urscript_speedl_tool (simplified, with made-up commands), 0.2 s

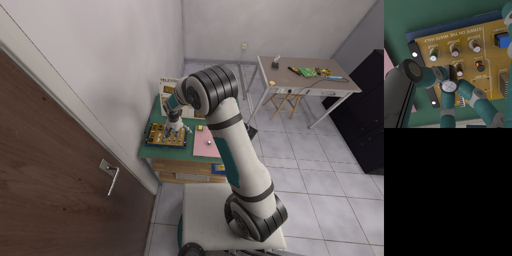R -101 778 509, 0 100 0, -32 0 95, 15, tips 0 -15 145, 90 -29 145, 10 13 146, -9 12 146, -92 -30 144. Base. Camera 896, 0 82 58, 100 0 0

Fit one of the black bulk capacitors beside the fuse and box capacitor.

speedl(in_tool([0.112, 0.100, 0.002, -0.03, -0.01, -1.30]), a=5)
rq_move(255)
set_thumb([0.000, 0.000, 0.000])
set_index([0.000, 0.000, 0.000])
set_middle([0.000, 0.000, 0.000])
set_ring([0.006, 0.000, -0.003])
set_little([0.011, 0.004, 0.005])
set_base([0.000, 0.000, 0.00])
